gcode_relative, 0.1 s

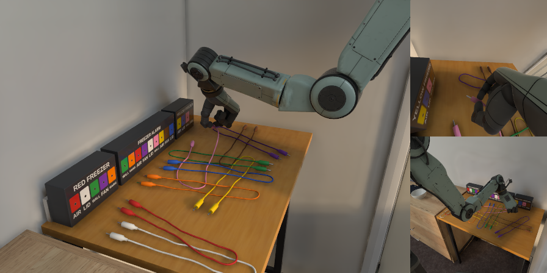R 611 -119 53, 31 2 -95, -45 -88 -16, 0, tips 22 43 128, 25 67 131, 8 54 75, -13 51 68. Camera 131 798 494, 44 -80 -41, -88 -48 0

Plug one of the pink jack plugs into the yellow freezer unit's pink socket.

G91 G1 X0.7 Y-12.9 Z-0.5 A1.0 B-0.3 C3.8 S0.1
